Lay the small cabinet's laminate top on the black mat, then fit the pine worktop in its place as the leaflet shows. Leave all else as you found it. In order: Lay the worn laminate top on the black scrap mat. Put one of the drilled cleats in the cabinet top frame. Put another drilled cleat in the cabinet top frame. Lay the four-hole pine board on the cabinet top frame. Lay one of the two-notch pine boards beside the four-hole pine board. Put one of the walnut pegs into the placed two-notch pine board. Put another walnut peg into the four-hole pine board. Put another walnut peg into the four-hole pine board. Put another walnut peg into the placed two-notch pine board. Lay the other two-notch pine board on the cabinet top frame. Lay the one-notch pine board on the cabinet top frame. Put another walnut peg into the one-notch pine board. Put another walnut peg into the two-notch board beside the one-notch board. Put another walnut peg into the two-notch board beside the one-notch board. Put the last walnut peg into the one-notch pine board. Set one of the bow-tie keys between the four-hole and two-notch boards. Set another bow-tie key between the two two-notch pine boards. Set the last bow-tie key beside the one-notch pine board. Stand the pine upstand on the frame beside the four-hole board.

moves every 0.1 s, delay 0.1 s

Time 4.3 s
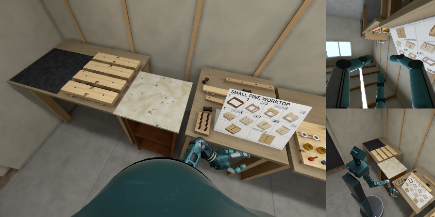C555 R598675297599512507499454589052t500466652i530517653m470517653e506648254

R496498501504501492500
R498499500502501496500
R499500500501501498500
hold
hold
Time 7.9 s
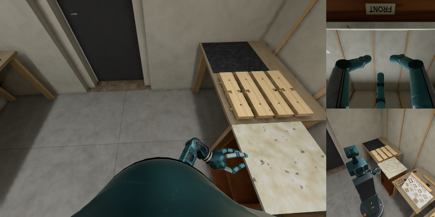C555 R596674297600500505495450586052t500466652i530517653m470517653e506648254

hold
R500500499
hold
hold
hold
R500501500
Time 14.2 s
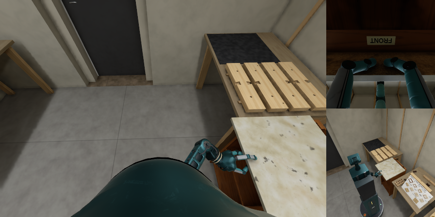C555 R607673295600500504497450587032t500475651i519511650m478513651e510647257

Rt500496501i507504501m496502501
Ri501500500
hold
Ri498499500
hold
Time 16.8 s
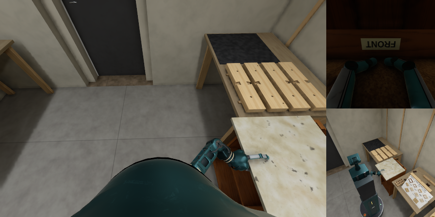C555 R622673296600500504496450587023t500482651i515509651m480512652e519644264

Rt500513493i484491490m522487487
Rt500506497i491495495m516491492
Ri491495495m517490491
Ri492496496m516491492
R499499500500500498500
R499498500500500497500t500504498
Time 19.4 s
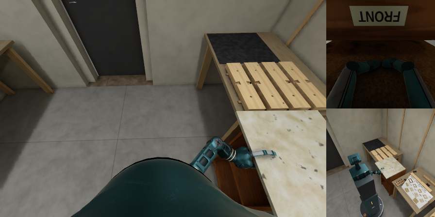C555 R621660296599483504488451586017t500488648i512507649m479512652e517645262

Rt500510495m525486485
Ri483490490
Rt500511494i483490489m526485484
B502500500
B506500500
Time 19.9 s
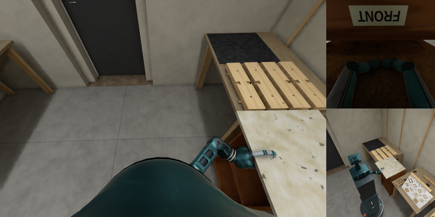C555 R621660296598483504487450586017t500488648i512507649m479512652e517645262

B511500500
B516500500
B521500500
Ri482490489 B525500500
R498486498500501482500 B529500500
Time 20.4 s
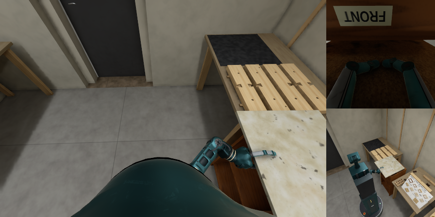C555 R621660296598483504488450586017t500488648i512507649m479512652e517645261

R498485498500501479500 B533500499
R499484498500501479500 B537500499
R499485498500501481500 B541500499
B545500499
B548500499
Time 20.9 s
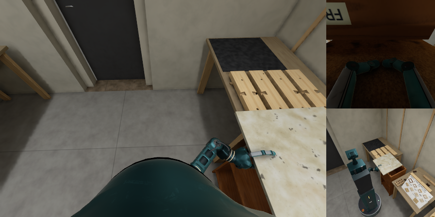C555 R621660296597474504484451586017t500488648i512507649m479512652e518644262

B551500499
R498485497500501485500 B555500499
B559500499
R498484499500501485500 B561500499
R498485499500501485500 B563500498
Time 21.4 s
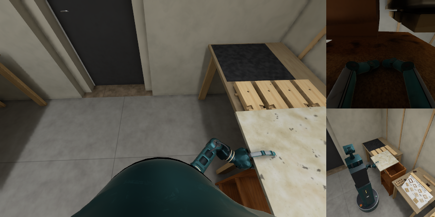C555 R621660296596474504483451586017t500488648i512507649m479512652e518644261

B566500498
B568500498
B570500499
R499484497500501485500 B571500499
B573500499
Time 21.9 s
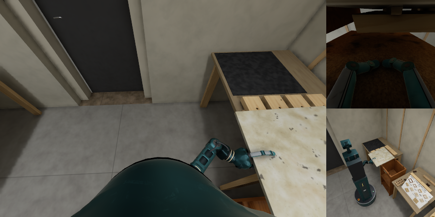C555 R621660296596473504483451585017t500488648i512507649m479512652e518644260

B574500498
B574500498
B574500498
B575500499
B575500499
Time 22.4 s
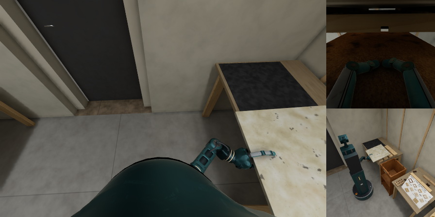C555 R621659296596472504482451585017t500488648i512507649m479512652e519644260

B575500498
B574500498
B573500498
B571500499
B570500499
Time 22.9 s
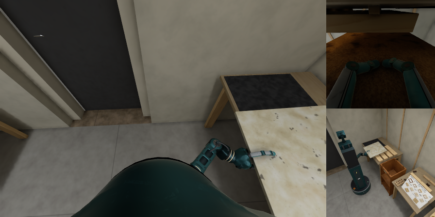C555 R621660296596472504482451585017t500488648i512507649m479512652e519644260

B568500499
B566500498
B564500498
B561500498
B559500499
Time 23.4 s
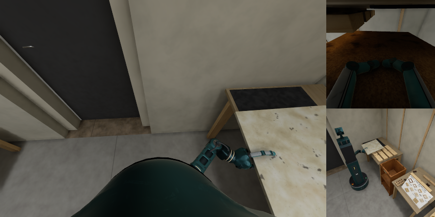C555 R621659296596472504482451585017t500488648i512507649m479512652e519644260

B555500499
B552500499
B549500499
B546500499
B542500499
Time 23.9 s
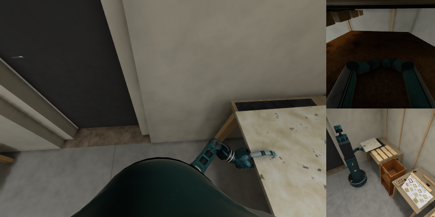C555 R621659296596472504482451585017t500488648i512507649m479512652e519644261

B537500499
B533500500
B530500500
B526500500
B521500499
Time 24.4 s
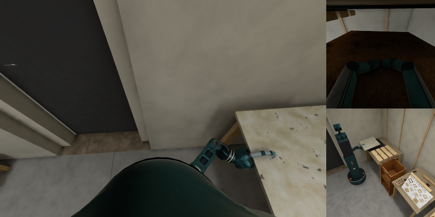C555 R621659296596472504482451585017t500488648i512507649m479512652e518644262

B516500499
B512500500
B507500500
hold
hold
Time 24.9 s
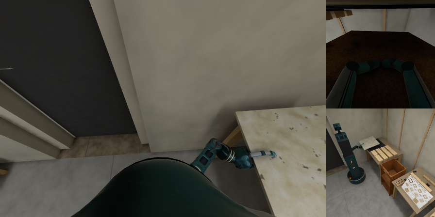C555 R621660296596472504482451585017t500488648i512507649m479512652e518644263

hold
hold
hold
hold
R498496499501500487500
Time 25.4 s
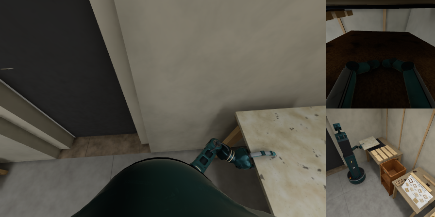C555 R621660296596472504482451585017t500488648i512507649m479512652e518644264

R498502498e499509499
R498507497e497520496
R499506497e499524498
R500504498e502520502
R499501497
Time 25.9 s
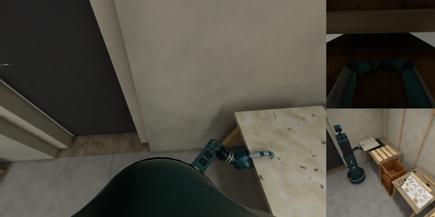C555 R620661296596474505481450585017t500487648i512507649m479512652e518643263

R499494498e502506503
Re500503500
Re501498501
Re503492503
R500485498e504492503
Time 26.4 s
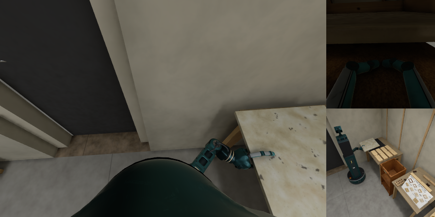C555 R620660296596473505482449584017t500487648i512507649m479512652e518644263

hold
hold
R491484504499500485500
R483486509498498485500
R485496507
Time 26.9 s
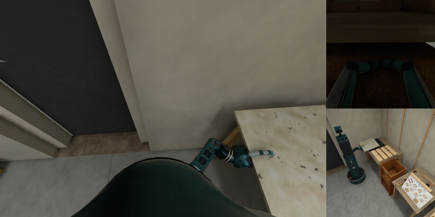C555 R618660298596473505481451585017t500487648i512507649m479512652e517644264

R493505501
R499507496
R500500495501502487500
R499494496501501488500
R498491496501501489500
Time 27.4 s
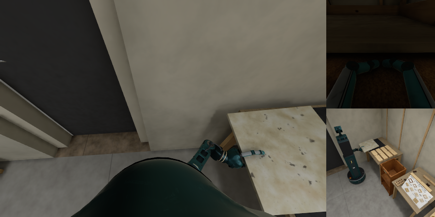C555 R616669300596473507480452585017t500487648i512507649m479512652e518643267

R497490497500501490500
R498490497
R499491496499501489500
R499491496499501490500
R498490496500501491500
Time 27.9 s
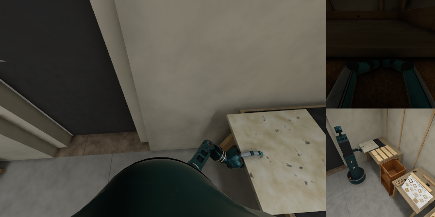C555 R616673300597478507482451585017t500488648i512507649m479512652e519642267

R498489497501500493500t500510494i483490489
R498489497501500494500
R498492497501500496500t500510495m525486485
R499494497501500498500
R499496498501500501500i483490490
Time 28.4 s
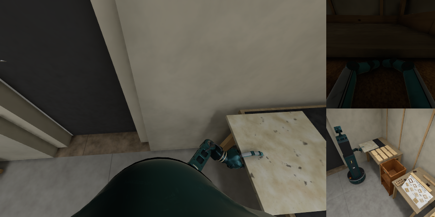C555 R616673300598483508485452586017t500488648i512507649m479512652e519643266

R498497498501500502500t500509495
R498497498501500502500
R498497499501500502500i485491490m523487486
R499496498t500508495i485492491m522487487
Rt500508496i486492491m522487488
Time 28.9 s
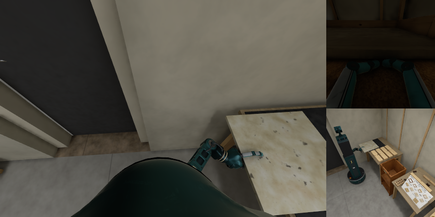C555 R616673299599490507488451586016t500488649i512507649m480512652e517644264

R499497499
hold
hold
R499500499499500512500t500507496i487492492m521488488
Rt500500499i494497496m514492493
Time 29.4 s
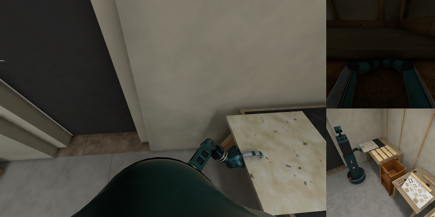C555 R617673300599491507489451586016t500488649i512507649m480512652e517644264

R499501498500500505500t500485503i510506502m499501499
Rt500476504i520512504m488507501
Rt500477503i521512503m486508501
Rt500487501i515509502
Rt500496500i506504501m495503501
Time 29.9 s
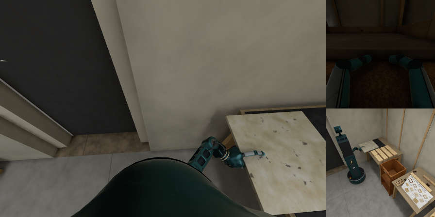C555 R617673300600499507494450586055t500463653i530517652m469518652e517645264

Ri501501500
hold
Rm501500500
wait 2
R487500500
R474500500
R465499500
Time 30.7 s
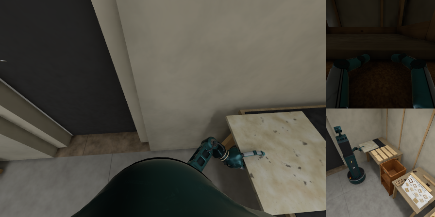C555 R615674299600500507494450586061t500461653i533519652m467519653e515645262

R462499500
R461500500
R463500500
R471499500500500500500
R481498500500500502500
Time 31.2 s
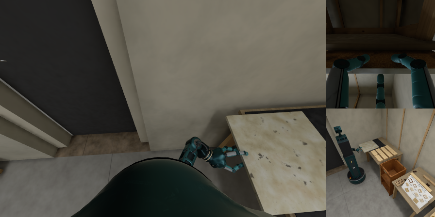C555 R595674299600500507494450586060t500461653i533519652m467519653e506648255

R491495500500500506500
R498492501499500510500
R501489501499500515500
R502487500499500517500
R503487500499500516500
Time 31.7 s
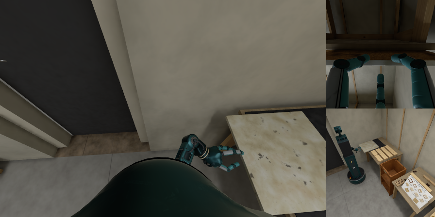C555 R589671300599516507502451587060t500461653i533519652m467519653e504648252

R503488500499500514500
R505492501499500510500
R508496501499500505500
R512498501
R515500501
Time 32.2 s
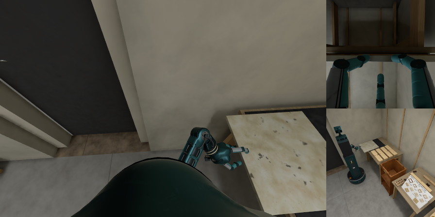C555 R592667300593537507512454588060t500461653i533519652m467519653e507648256

R521500501
R532499502
R542499502501501499500i500500502
R546499502t500501500
R546499502t500503500i497499501m504498499
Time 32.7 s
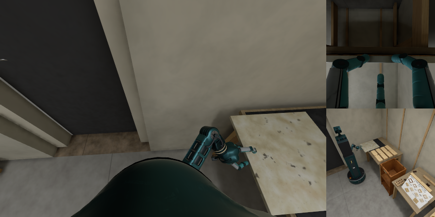C555 R603667300592539507513454588061t500461652i534520651m467519653e514646260

R543500502t500506499i492495499m509495498
R539500503t500509498i488493497m512493496
R538499503t500508498i490494498m507496498
R539498503t500504499i494496499m499500500
R539498503t500500501i498499501m495503502
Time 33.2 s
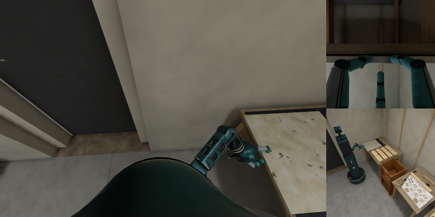C555 R621667302592539507513454588046t500466651i530517651m477513650e524642267

R532498502t500499501i500500501m494503502
R525497502t500498501i501500501m496503501
R518498501t500497500i502501501m497502500
R512498501i503502501m497502500
Rt500498501
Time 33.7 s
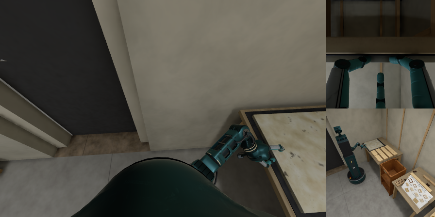C555 R634667303592539507513454588051t500465651i528516651m471517652e533637272

R509500501i503502502
hold
Rt500497501
R508499501m499501501
R500496500
R491492499i504502502
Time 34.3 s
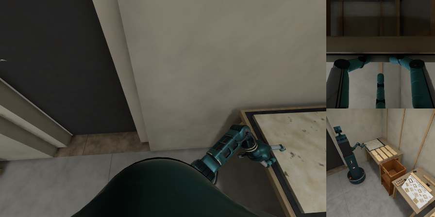C555 R634666302592539506513454588054t500464652i529517651m468518652e534637272

R483490499t500498501i503502501m499501500
R478488498t500495500i505503500m496502500
R473490493t500494500i506503500m495503500
R468495487
R468502485
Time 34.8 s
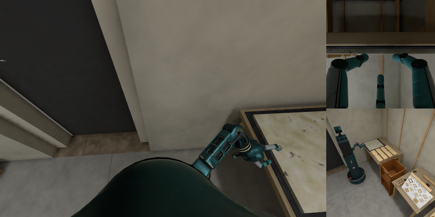C555 R622661300592538506513454588068t500457652i536521652m464521653e526641268

R472506486
R480506490m499501500
R487504493
R493502496
R497501498
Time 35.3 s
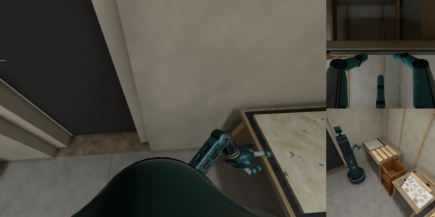C555 R610663294592538506513454588070t500456652i538522652m462522653e515646259

hold
R499500500
hold
hold
hold
R500497500
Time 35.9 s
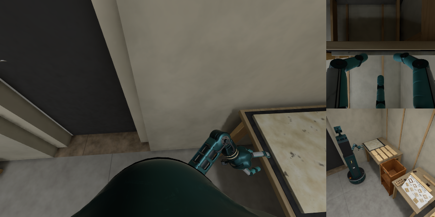C555 R610663294592538506513454588071t500456652i538522652m462522653e514646259

R500492500e500492500
R500486500e500485500
R500482500e500480500
R500478500e500479500
R500473500e501478501
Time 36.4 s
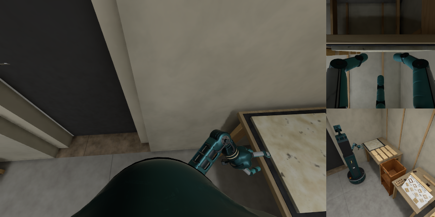C555 R610663294592538506513454588071t500456652i538522652m462522653e514647259

R500475500e500479500
R500478500e500480500
R500481500e500480500
R500480500e500480500
R500481500e500480500
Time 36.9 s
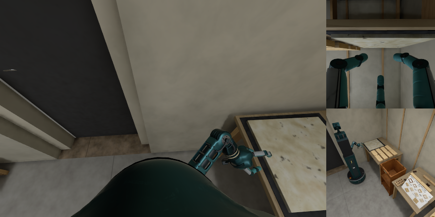C555 R610662294592538506513454588071t500456652i538522652m462522653e514647259

R500480500e500480500
R500481500e500480499
R500480500e500480500
R500480500e500480500
R500479500e500480500
